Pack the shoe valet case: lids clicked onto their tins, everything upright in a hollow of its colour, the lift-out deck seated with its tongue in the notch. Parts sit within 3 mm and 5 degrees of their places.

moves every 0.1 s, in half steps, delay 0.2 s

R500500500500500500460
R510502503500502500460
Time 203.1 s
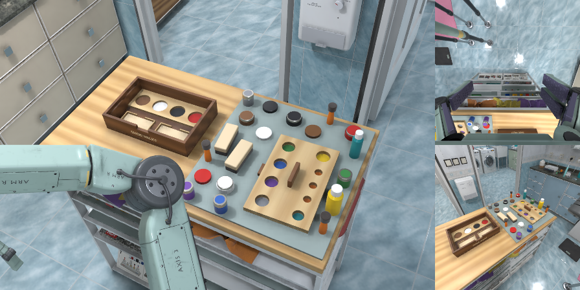C549 R382679349500600500412500547120e459660369

R525508505500504500460
R552516512500506500460
R581522519500512500460
R603528525500516500460
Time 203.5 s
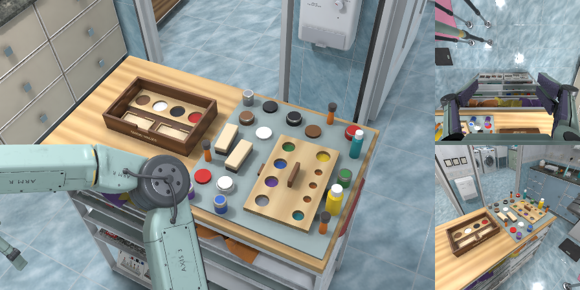C549 R388680350500600500413500550098e465661371

R612530526500516500468
R616532527498516498500e628520496
R618534527498518498500e633516481
R618532525500518498500e630518471
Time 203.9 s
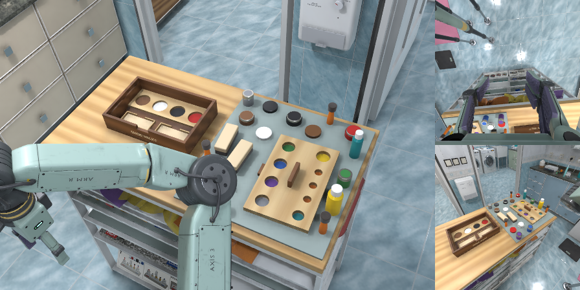C549 R411687355499600500420499559061e490666373

R620534527500516498500e634518457
R618532527500516498500e634506435
R618534527498518498500e628510423
R614532526498516498500e615510415
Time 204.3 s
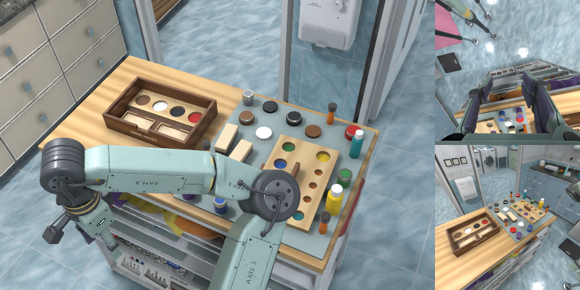C549 R436694361499600501428499569057e519670364

R614534526500516498500e604510406
R618536527500518498500e598516401
R616536525500518498500e585514394
R607538524500516498500e569514400
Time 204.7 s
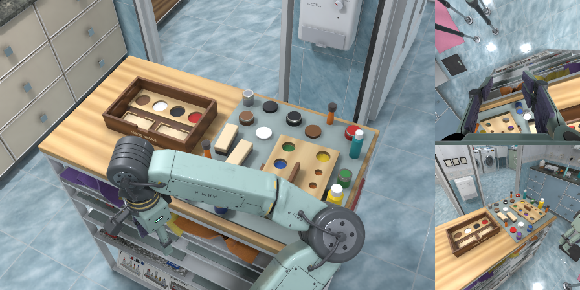C549 R461702366499600500437500578057e542673344

R593536522502512498500e550506408
R568530517502510500500e533506434
R541522509
R521514504500502498500
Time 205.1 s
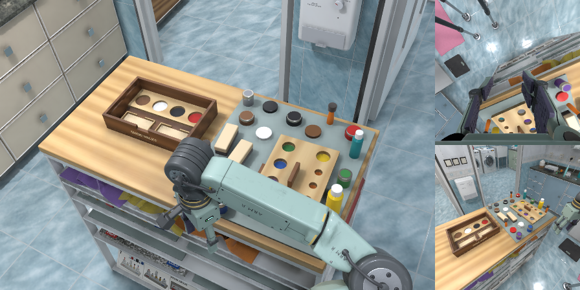C549 R481709371499600500445500584057e554676325

hold
hold
hold
hold
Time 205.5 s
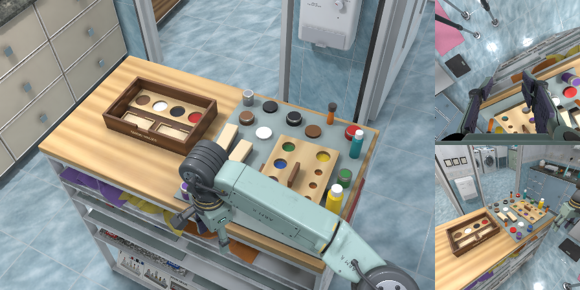C549 R484711371500600500446500584057e555677324

B501501500
B506504500
B514511500
B524519500
B533527500
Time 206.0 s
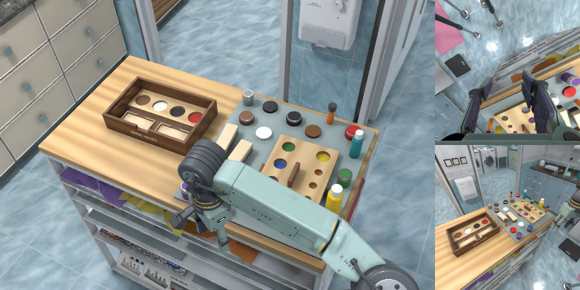C549 R483711373500600500446500584057e555677327

R498502504 B541532499
B546536499
B549539500
B551541500
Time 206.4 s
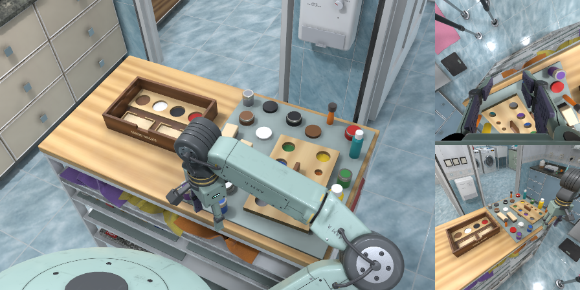C549 R480711392500600500446500584057e551677347

B550539499
B546536499
B542533500
B534527500
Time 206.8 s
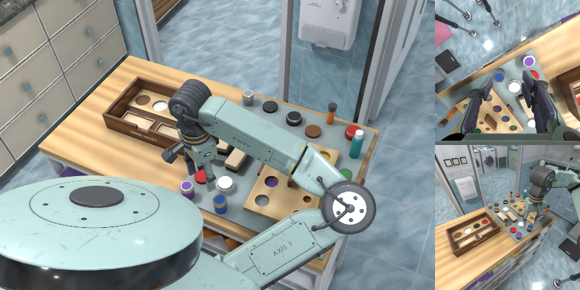C549 R475711419500600500446500584057e546677374

B526520500
B516513500
B507506500
hold
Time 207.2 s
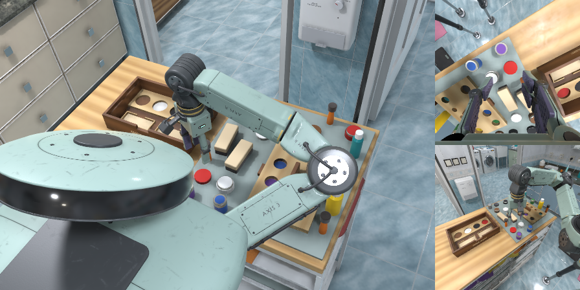C549 R472711436500600500446500584057e544677389

hold
hold
hold
hold
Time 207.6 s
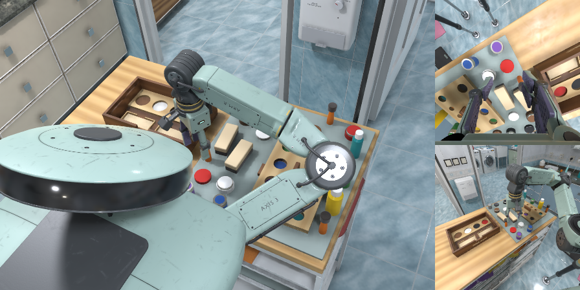C549 R472711436500600500446500584057e544677389

hold
R500506500
R500516498
R500542496e507510491
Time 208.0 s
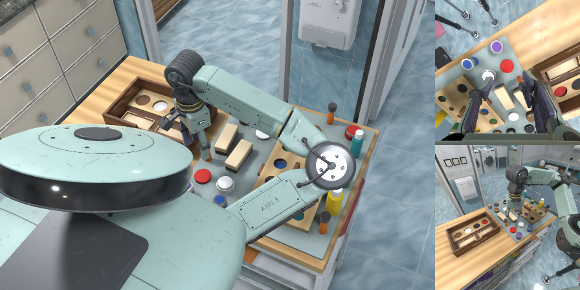C549 R472712437500600500446500584057e544677389

R500568498e507498477
R500580498e508506481
R500574498e509518491
R500554500
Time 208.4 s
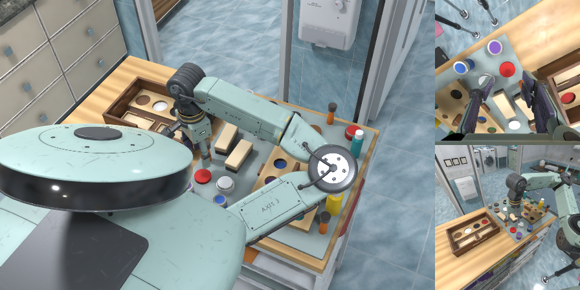C549 R472724436501600500446501584057e545679386

R500534500
R500514500
R500504500
hold
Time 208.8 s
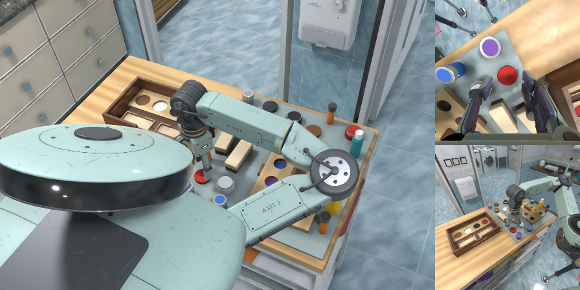C549 R472732436500600500446500584057e546682386

hold
R500512500
R500526500
R500530500
R500526500
